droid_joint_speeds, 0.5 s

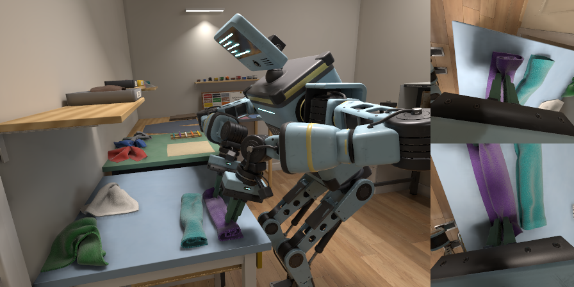R joints 113 -14 -91 88 -123 83 10, 430 206 793, 34 21 -91, 94 0 35, 7. L joints 126 87 -104 134 70 -64 -41, 426 360 794, 35 -10 -93, 94 0 35, 7. Torso joints 308. Base. Camera 566 949 1162, -17 -95 -25, -98 19 -5

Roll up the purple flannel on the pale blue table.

[0.00, -0.03, 0.00, -0.05, 0.00, -0.01, -0.01, 0.94, 0.00, 0.03, 0.01, -0.01, 0.02, 0.01, -0.04, 0.96, 0.000, 0.000, 0.000, 0.000]
